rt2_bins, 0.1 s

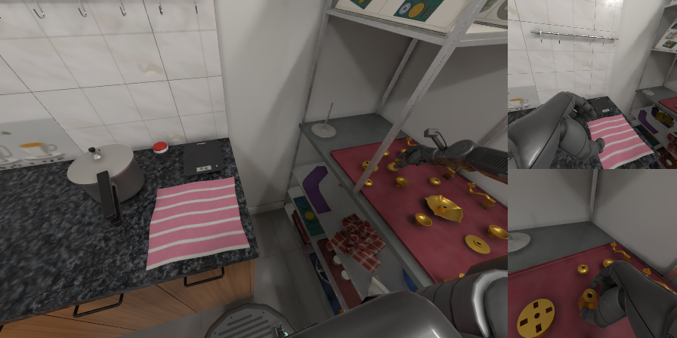R 413 -741 51, 38 28 -88, 59 -81 0, 22, tips 15 21 125, 15 73 126, 6 43 74, -10 40 66, -22 39 60. L 301 317 365, 8 -70 -71, -98 10 -20, 40, tips 15 -20 124, 21 -74 125, 4 -74 125, -12 -75 122, -27 -77 109. Base. Head -18 45. Camera 77 -26 565, 66 -22 -72, -31 -95 1

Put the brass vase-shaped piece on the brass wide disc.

0 128 128 128 128 128 128 198 128 130 128 128 126 128 128 128 128 128 128 128 128 128 128 128 128 128 128 128 128 150 128 128 128 128 128 128 128 128 128 128 128 128 128 128 128 128 128 128 128 128
